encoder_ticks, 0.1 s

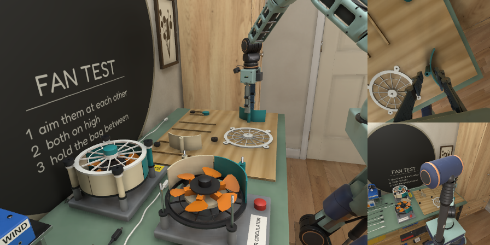R joints 32 43 -16 91 14 49 -37, 428 -374 84, -1 0 -100, -28 -96 1, 38. Torso joints 355. Base. Camera 321 748 442, 35 -87 -36, -94 -35 -6
2408,2535,1864,3080,2208,2601,1627,38,355,0,0,2048

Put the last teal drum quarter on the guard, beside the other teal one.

2410,2543,1867,3082,2211,2590,1625,38,355,0,0,2048
